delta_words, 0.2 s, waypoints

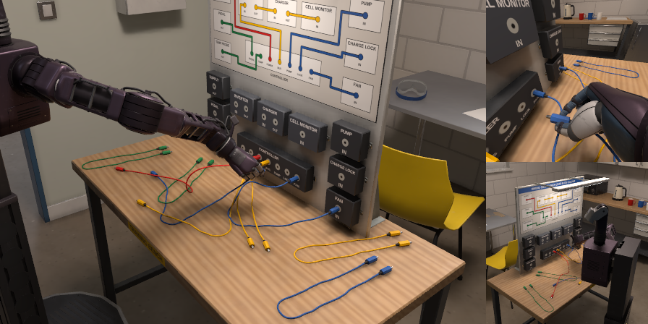R 46 642 1208, 45 76 46, 61 12 -79, 3, tips 14 27 104, 16 48 105, 6 37 53, -8 36 47, -18 35 43. Base. Camera 1568, 0 45 89, 100 0 0

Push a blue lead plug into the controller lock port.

R right 34 down 22 away 14 tipnear 5 tipright 4 close 3t502522491i501479490m500500500r500500500l501499500 B500500500
